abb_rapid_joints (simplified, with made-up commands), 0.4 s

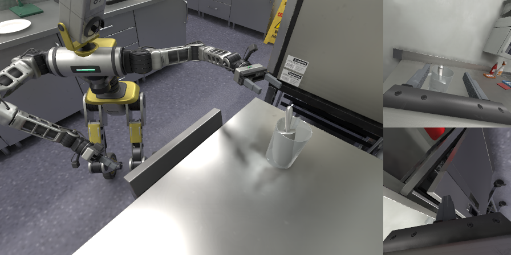R joints 98 9 -138 109 -32 -31 -99, 402 105 777, 34 81 -49, -70 -13 -70, 0. L joints 104 125 -85 104 -105 15 14, 332 690 1122, 90 43 5, 42 -90 7, 80. Torso joints 309. Camera 930 402 1558, -69 4 -72, 4 100 1
T_ROB_R: MoveAbsJ [98.4,9.3,-138.3,109.2,-32.0,-31.0,-99.2], v10, fine, tool0;
T_ROB_R: g_MoveTo 0.0;
T_ROB_L: MoveAbsJ [103.6,125.4,-85.2,103.6,-104.7,14.5,13.9], v10, fine, tool0;
T_ROB_L: g_MoveTo 80.4;
Set_torso [309.2];

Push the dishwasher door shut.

T_ROB_R: MoveAbsJ [79.5,6.6,-127.3,96.1,-32.2,-36.1,-104.6], v200, fine, tool0;
T_ROB_R: g_MoveTo 0.3;
T_ROB_L: MoveAbsJ [103.9,125.3,-85.2,103.6,-104.6,14.8,13.8], v10, fine, tool0;
